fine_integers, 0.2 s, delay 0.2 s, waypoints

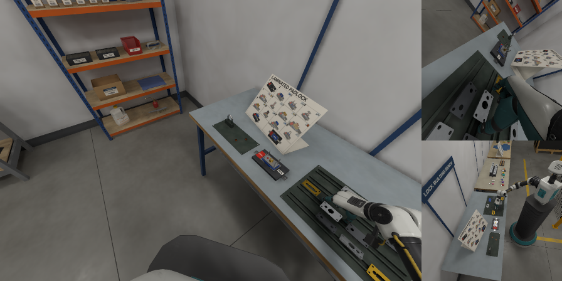R 423 -401 38, 16 -14 -98, 66 75 0, 59, tips 14 -4 125, 15 96 126, 7 44 75, -10 40 66, -22 39 59. Base. Camera 68 16 691, 66 18 -73, 26 -96 0
42316,-40136,3824,10414,27519,-1090,5868,1445,-354,12451,1491,9641,12566,650,4386,7456,-992,4030,6607,-2159,3870,5944,0,0,0

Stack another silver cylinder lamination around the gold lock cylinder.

42481,-40213,2134,10490,27541,-1185,5766,1451,-353,12454,1498,9546,12571,652,4389,7378,-993,4025,6519,-2135,3868,5953,-16,-28,2
